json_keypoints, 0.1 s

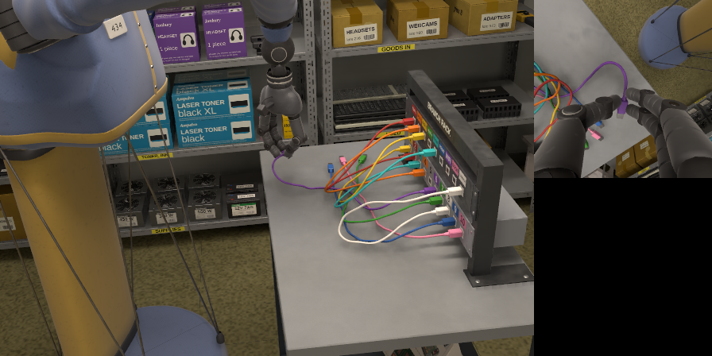R 517 22 93, -2 5 -100, -90 43 4, 6, tips 0 -14 176, 15 13 177, -15 16 178. Base. Camera 882 -1336 802, -26 83 -49, 96 25 -7
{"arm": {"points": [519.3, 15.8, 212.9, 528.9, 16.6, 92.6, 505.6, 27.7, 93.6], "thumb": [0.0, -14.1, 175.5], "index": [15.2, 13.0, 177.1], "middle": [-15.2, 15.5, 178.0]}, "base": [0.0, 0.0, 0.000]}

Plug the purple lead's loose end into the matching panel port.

{"arm": {"points": [520.7, -36.1, 222.6, 526.2, -35.4, 102.3, 508.8, -25.6, 103.2], "thumb": [0.0, -3.5, 170.7], "index": [15.2, 5.9, 174.4], "middle": [-15.2, 5.4, 174.1]}}
